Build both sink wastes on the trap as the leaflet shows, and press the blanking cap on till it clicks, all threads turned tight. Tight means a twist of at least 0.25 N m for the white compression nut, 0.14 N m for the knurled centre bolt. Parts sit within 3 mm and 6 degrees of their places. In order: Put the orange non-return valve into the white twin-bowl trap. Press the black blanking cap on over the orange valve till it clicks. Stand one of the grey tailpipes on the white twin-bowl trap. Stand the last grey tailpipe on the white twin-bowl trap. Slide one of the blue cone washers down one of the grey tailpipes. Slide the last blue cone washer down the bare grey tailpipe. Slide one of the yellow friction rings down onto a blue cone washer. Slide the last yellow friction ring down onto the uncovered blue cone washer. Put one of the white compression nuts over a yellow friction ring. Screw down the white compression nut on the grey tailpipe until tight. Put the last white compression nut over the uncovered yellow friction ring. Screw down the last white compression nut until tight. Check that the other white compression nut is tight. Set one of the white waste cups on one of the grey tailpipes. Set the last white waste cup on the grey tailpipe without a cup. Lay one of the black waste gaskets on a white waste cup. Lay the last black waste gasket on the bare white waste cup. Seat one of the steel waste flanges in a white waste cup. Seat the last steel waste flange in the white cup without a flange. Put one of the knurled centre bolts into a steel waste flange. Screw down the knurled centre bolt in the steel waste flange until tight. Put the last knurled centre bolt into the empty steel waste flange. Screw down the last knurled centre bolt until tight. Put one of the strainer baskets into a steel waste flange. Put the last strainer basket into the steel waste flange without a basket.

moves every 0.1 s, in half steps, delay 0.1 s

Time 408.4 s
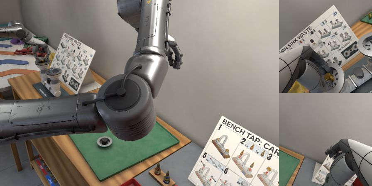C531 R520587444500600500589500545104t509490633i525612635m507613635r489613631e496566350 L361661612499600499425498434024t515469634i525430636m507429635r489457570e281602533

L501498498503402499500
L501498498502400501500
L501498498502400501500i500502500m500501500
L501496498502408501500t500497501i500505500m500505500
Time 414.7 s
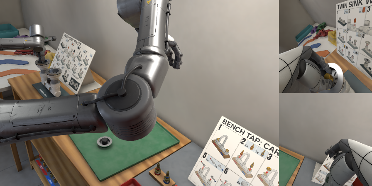C531 R520587444500600500589500545104t509490633i525612635m507613635r489613631e496566350 L361661612500600501546501411014t516467635i526438636m507436636r489456571e296614541

L499498497500520500500t502486497i499504498m500505498r500500497
L499496497500538500500t501488497i499505498r500500497
L497496496500558500500t501488497m500505498r500500497e459478480
L497498496500578500500t501488497r500500497
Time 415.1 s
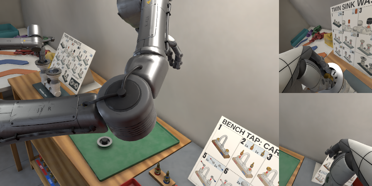C531 R520587444500600500589500545104t509490633i525612635m507613635r489613631e496566350 L361661612500600500533500405011t516465635i526438636m507436636r489456569e293613539

L497498496500592500500t501487496i499505498m500506497r500500497
L496498498501598498500t501486496i498506498r500500497
L498498499499598497500t501484495i498507498m500507497r500499497
L498498499501596498500t501485495r500499497
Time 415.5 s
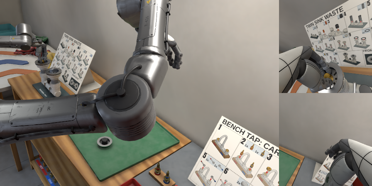C531 R520586444500600500589500545104t509490633i525612635m507613635r489613631e496566350 L361661612499600499471499404011t516464635i526438635m507436635r489456565e282608533

L498498499501592498500t501485495r500499497
L497498501501590498500t501485495r500499498
L497498501498590499500t501485495
L497498501498592499500t501485495r500498499
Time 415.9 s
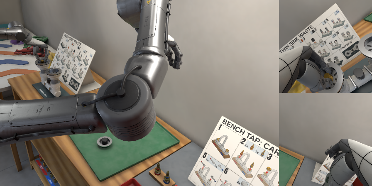C531 R520587444500600500589500545104t509490633i525612635m507613635r489613631e496566350 L361661612499600500417499444011t516464634i526438636m507437635r489455561e281598534

L500498500499598497500t501485495m499507497
L500498500499600497500t501485495
L500496500500600500500t501485495
L500496500499594502500t501485496
